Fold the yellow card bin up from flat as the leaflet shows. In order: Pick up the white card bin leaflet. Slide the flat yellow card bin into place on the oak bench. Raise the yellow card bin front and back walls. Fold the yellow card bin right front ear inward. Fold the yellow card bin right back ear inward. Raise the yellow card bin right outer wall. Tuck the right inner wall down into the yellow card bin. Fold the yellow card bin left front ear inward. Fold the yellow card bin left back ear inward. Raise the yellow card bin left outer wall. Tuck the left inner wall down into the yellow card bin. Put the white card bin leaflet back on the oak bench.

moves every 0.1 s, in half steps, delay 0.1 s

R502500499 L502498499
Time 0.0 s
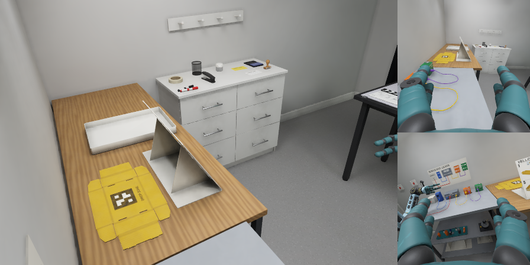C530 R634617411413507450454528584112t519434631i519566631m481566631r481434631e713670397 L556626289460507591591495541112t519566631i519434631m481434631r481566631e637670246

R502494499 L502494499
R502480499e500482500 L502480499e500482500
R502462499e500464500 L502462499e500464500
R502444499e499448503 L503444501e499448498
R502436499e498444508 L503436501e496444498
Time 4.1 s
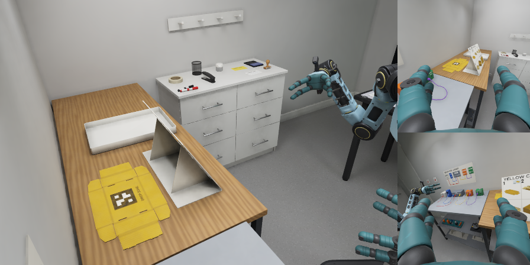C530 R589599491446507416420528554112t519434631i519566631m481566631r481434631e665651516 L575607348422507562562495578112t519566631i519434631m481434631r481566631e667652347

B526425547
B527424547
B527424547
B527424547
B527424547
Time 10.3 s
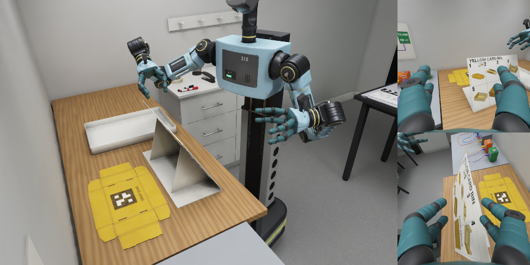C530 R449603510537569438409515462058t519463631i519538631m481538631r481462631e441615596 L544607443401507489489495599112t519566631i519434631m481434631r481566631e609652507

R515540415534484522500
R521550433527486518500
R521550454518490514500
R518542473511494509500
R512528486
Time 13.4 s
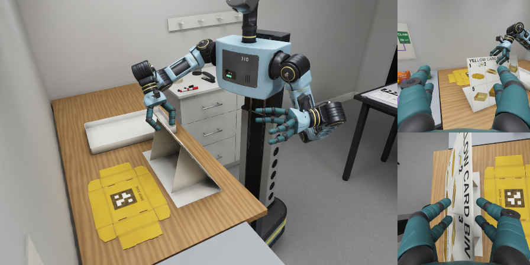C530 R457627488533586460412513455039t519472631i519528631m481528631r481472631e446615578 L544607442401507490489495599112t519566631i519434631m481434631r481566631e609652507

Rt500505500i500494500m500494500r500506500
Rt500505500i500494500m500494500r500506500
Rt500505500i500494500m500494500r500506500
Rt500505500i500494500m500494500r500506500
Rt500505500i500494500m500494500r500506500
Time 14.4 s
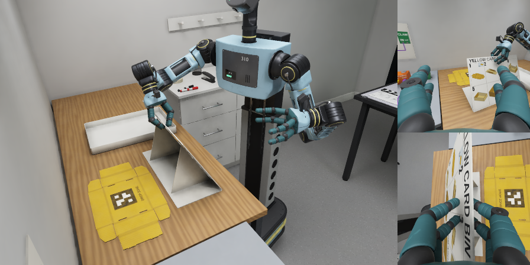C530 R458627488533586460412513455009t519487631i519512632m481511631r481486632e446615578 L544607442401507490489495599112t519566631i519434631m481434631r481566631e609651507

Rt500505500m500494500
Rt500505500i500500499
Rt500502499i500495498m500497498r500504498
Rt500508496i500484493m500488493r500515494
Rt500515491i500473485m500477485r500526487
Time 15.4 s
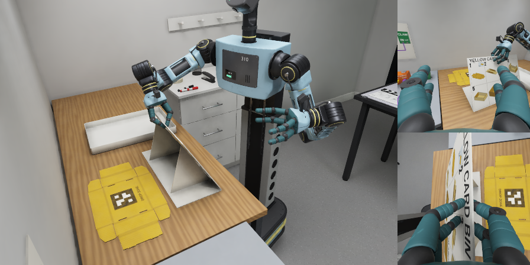C530 R458627488532586460411512455000t519496629i519509631m481502629r481488630e446615578 L544607442401507490489495599112t519566631i519434631m481434631r481566631e609652507

R511492509495498507500
R511492509
R510494508496500505500
hold
hold
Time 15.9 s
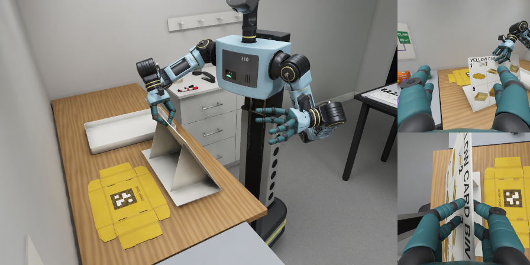C530 R460626489529586459411508455000t519496629i519509631m481502629r481488630e446615579 L544607442401507490489495599112t519566631i519434631m481434631r481566631e609652507

hold
R519486512494498509500
R538470524491498518500
R554442537485500526500
R551422544484504530500
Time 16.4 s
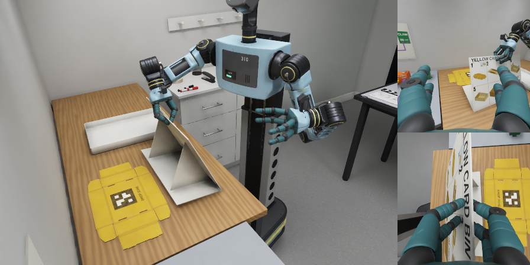C530 R464623491524587456411502454000t519495629i519508631m481502629r481488630e445615581 L544608442401507490489495599112t519566631i519434631m481434631r481566631e609652507

R518410552488510525500
R475412557493518517500
R434426562497524507500e467450549
R411444565499528502500
R400464572500532500500
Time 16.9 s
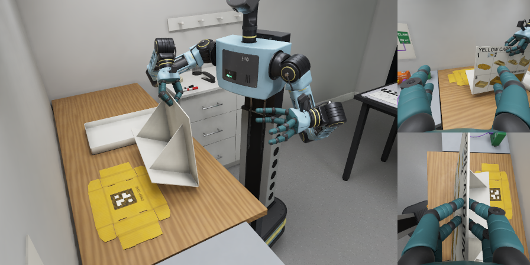C530 R464608500508586449408486463000t519494629i519507630m481502629r481489630e441609585 L544607442401507490489495599112t519566631i519434631m481434631r481566631e609652507

R400480576500534500500
R402490581500534500500
R404496582500534500500
R407498586502534501500
R408498588502536501500
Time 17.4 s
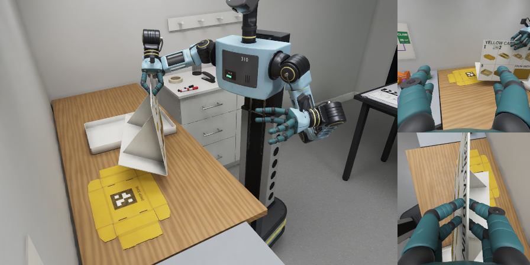C530 R441604517495585448402487488000t519494629i519507630m481502629r481489630e437604607 L544607442401507490489495599112t519566631i519434631m481434631r481566631e609652507

R411498591501536503500
R413498592501536503500
R416498596501534503500e519484585
R420496597502534501500e524476585
R422496598502534501500
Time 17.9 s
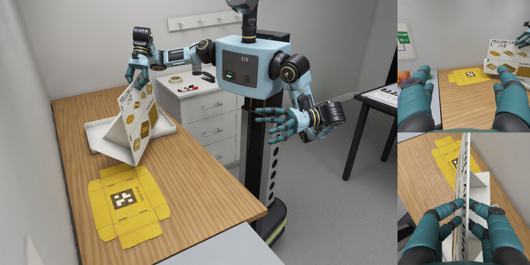C530 R422604537482585451402487513000t519494629i519507630m481502629r481489630e441601627 L544607443401507490489495599112t519566631i519434631m481434631r481566631e609652507

R424498599502534501500
R425498601502534501500
R427498602502534501500e563386601
R430496603501534503500e576358591
R434494605501534503500e577366570
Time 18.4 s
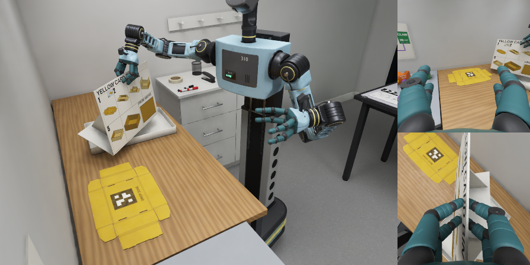C530 R405605558471586458408487536000t519494629i519507630m481502629r481489630e452583647 L544607443401507490489495599112t519566631i519434631m481434631r481566631e609651507

R437492608499532502500
R438494611500532500500
R440496612500532500500
R442498612502532501500
R445496614502530501500
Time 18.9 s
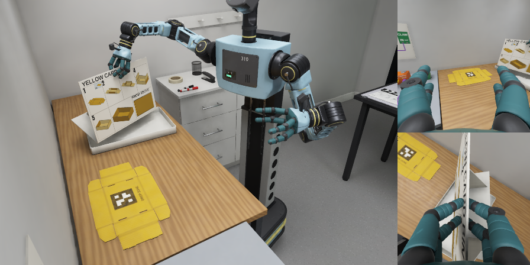C530 R391604581462586465419487557000t519494629i519507630m481502629r481489630e465568656 L544607443401507490489495599112t519566631i519434631m481434631r481566631e609651507

R449496615502530501500
R453496617502528501500
R457498618502530501500
R463500619502528501500
R467500620502528501500
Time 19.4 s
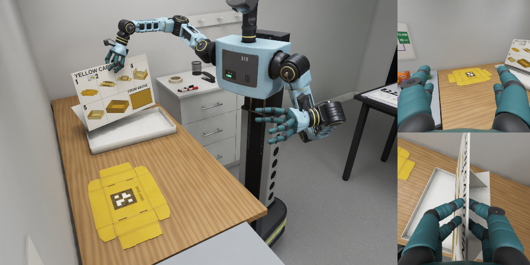C530 R380604605456586474432488573000t519494629i519507630m481502629r481489630e471564659 L544607443401507490489495599112t519566631i519434631m481434631r481566631e609651507

R470502622502528501500
R475506621502528501500t499516492m501475483
R478512623502526501500
R484518619502524501500
R489528603502522501500m501474482r501528483
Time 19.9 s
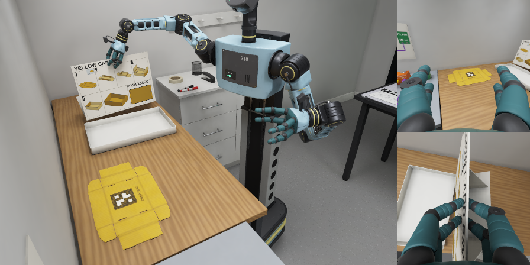C530 R374606629452586482446487583000t519494629i519507630m481502629r481489630e474564660 L544607443401507490489495599112t519566631i519434631m481434631r481566631e609651507

R494536584502518501500
R498542553502512501500
R500540526
R503526508
hold
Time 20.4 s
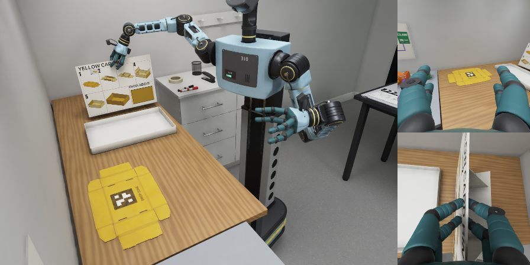C530 R372615645450586488456487589000t519494629i519507630m481502629r481489630e476565662 L544607443401507490489495599112t519566631i519434631m481434631r481566631e609651507

hold
R504498500502500501500
hold
hold
hold
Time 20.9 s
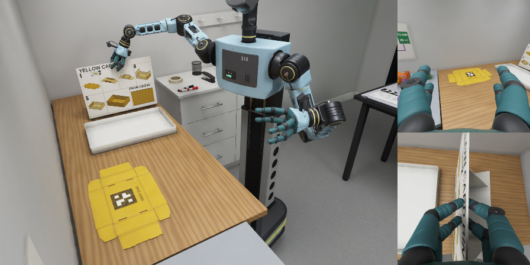C530 R372616646450586488456487589000t519494629i519507630m481502629r481489630e476565662 L544607443401507490489495599112t519566631i519434631m481434631r481566631e609651507

hold
R503494497
R506494496
R506494496
hold
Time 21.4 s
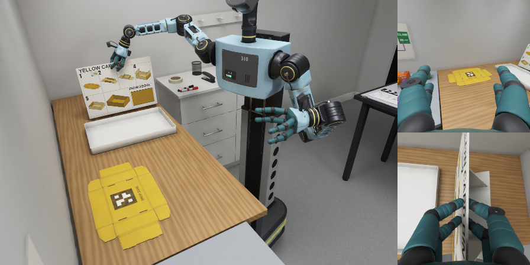C530 R372616645450586488456487589000t519494629i519507630m481502629r481489630e476565662 L544607443401507490489495599112t519566631i519434631m481434631r481566631e609651507

hold
hold
R515500484
R523504470
R527512466498500499500
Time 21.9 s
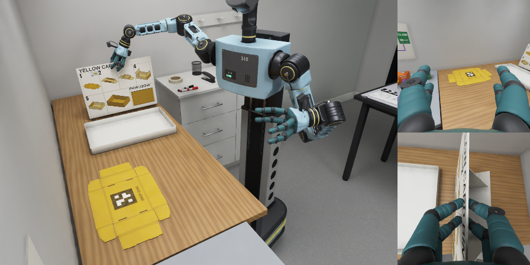C530 R373616644450586488456487589000t519494629i519507630m481502629r481489630e477564662 L544607443401507490489495599112t519566631i519434631m481434631r481566631e609651507

R521518474496500499500
R509518495493500495500
R494512519490500494500
R484508541486500492500
R476508555484500491500
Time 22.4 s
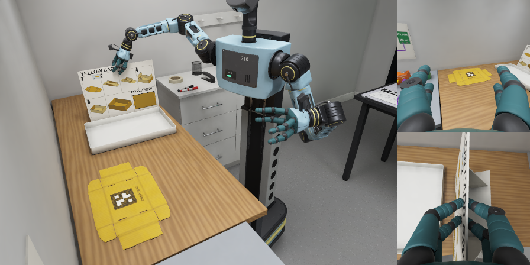C530 R375619642452586485456492590000t519494629i519507630m481503629r481489630e476566662 L544607443401507490489495599112t519566631i519434631m481434631r481566631e609651507

R471512562484500491500
R469516565484500491500
R468520565484500491500
R468522563486500492500i501470479m501474481r501528483
R471524555488500493500
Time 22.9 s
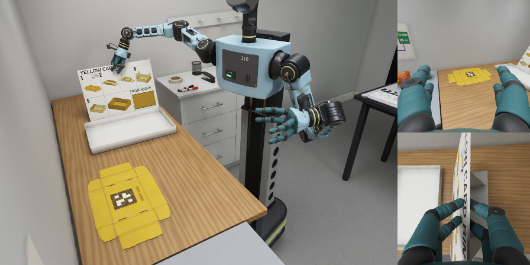C530 R369622655458586473456507590000t519495629i519508631m481502629r481489630e467575659 L544607443401507490489495599112t519566631i519434631m481434631r481566631e609651507

R473522550489500496500
R476514542493500497500t500514493i501469478m501474481
R485516533494500498500
R494514519497500497500
R501512509
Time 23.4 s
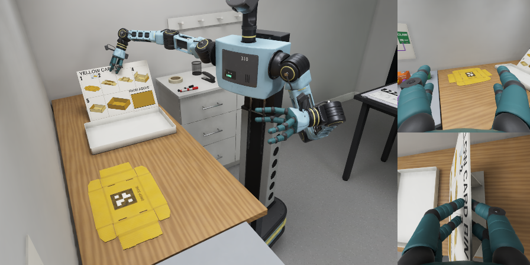C530 R364626664461585465457516589000t519495629i519508631m481503629r481489630e456582652 L544607443401507490489495599112t519566631i519434631m481434631r481566631e609651507

hold
hold
hold
hold
R503496499500500500500
Rt499514493i501468477m501473480r501528483
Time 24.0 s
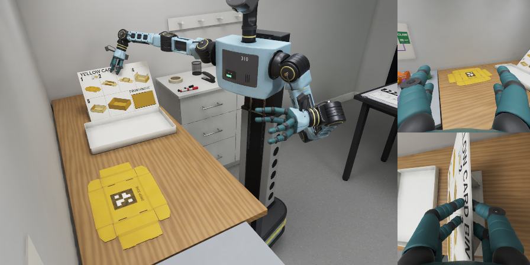C530 R364627665462585464457518589000t519495629i519508631m481503630r481489630e453585649 L544607443401507490489495599112t519566631i519434631m481434631r481566631e609651507

hold
R502498501
R504496500500500500500
hold
hold
hold
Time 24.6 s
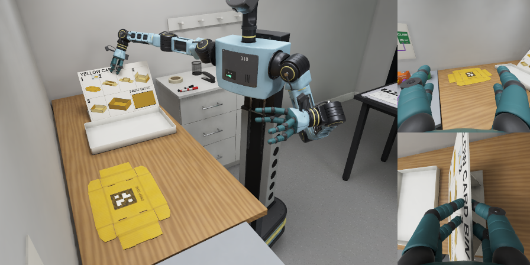C530 R365627664463585463457519588000t518495629i519508631m481503630r481490630e453585649 L544607443401507490489495599112t519566631i519434631m481434631r481566631e609651507

hold
R504496500
R504496500500500500500
hold
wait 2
R502498501t500510496i501476486m501480487r501520490
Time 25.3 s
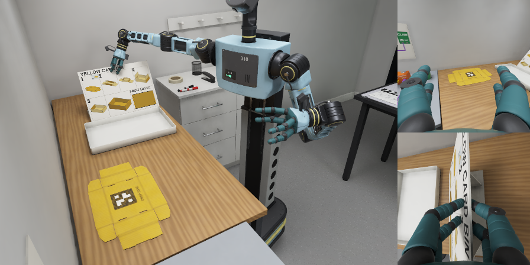C530 R365627664463585463458520588000t518495629i519508631m481503630r481490630e453584649 L544607443401507490489495599112t519566631i519434631m481434631r481566631e609651507

R497500501503500503500t500503499i500493497m500494497r500506498
R496502500505500504500t500499500i500501500m500501500r500499500
Rt500497500i500503500m500503500r500497500
Rt500494500i500504499m500506500r500494500
R502498501t500479501i500518499m500523500r500480501
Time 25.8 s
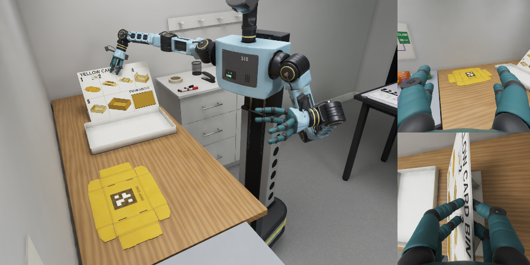C530 R364627665462585465457517589003t519493630i519512631m481506630r481487630e453584649 L544607443401507490489495599112t519566631i519434631m481434631r481566631e609651507

Rt500473501i500531498m500534500r500468500
Rt500469501i500532500m500535500r500468501
Rt500478500i500522500r500481500
Rt500487500
Ri500504500m500505500
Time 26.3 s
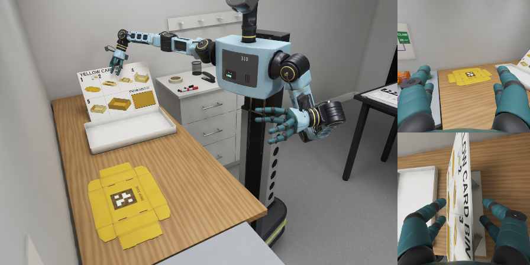C530 R364627665461585465457517589071t519457631i519544631m481543631r481454631e453585649 L544607443401507490489495599112t519566631i519434631m481434631r481566631e609651507

hold
hold
R504494500
R507488503
R517468511
R527446519
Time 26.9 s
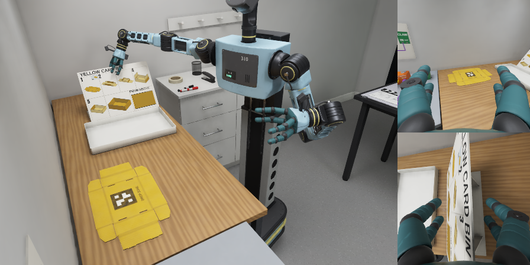C530 R364626665461585465457517589076t519454631i519546631m481546631r481453631e454584650 L544607443401507490489495599112t519566631i519434631m481434631r481566631e609651507

R544420520502496501500
R557406508504494501500
R570414472506490500500
R576434436506486500500
R576462403508482501500
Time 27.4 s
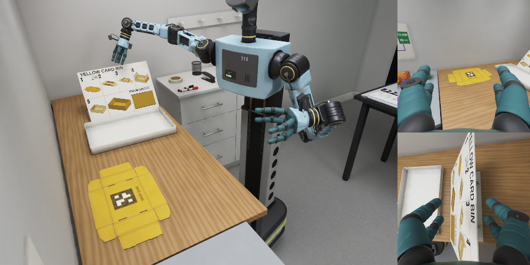C530 R375609664462587467453513587076t519454631i519546631m481546631r481453631e468574660 L544607443401507489489495599112t519566631i519434631m481434631r481566631e609651507

R569484388509480499500e576476535
R559502379511476500500
R551518378513472499500
R540534378515468500500
R533548380517466500500
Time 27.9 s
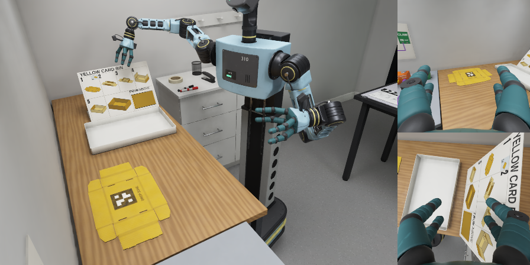C530 R386610640467590470439504579076t519454631i519546631m481546631r481453631e480570665 L544607443401507489489495599112t519566631i519434631m481434631r481566631e609652507

R526560383519462501500
R520566385522462500500
R517570388522460500500
R517572388523462503500
R517572388523462503500
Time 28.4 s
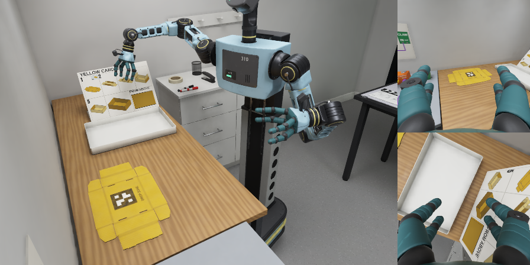C530 R390624616474594477420493560076t519454631i519546631m481546631r481453631e473570662 L544607443401507489489495599112t519566631i519434631m481434631r481566631e609652507

R516572390523462503500
R514574391521462502500
R510578394521462502500
R503582398523460503500
R497584402523460503500
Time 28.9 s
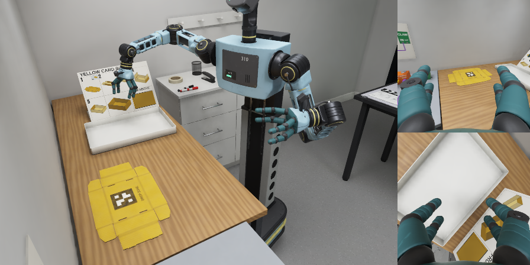C530 R392639595478596485408485536076t519454631i519546631m481546631r481453631e462576656 L544607443401507489489495599112t519566631i519434631m481434631r481566631e609652507

R490588407523462503500
R486590412523464503500
R485584420520468504500
R486572432517470505500e462566429
R489556448514476503500
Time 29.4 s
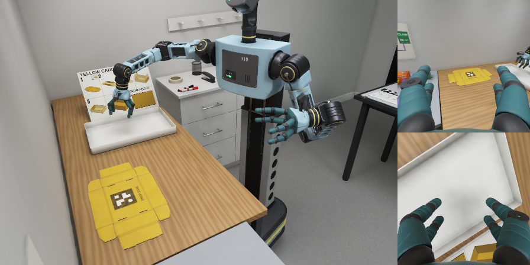C530 R389659575480598497402480505076t519454631i519546631m481546631r481453631e446597638 L544607443401507490489495599112t519566631i519434631m481434631r481566631e609652507

R493538463509482504500
R497522480
hold
hold
R500498500500500500500
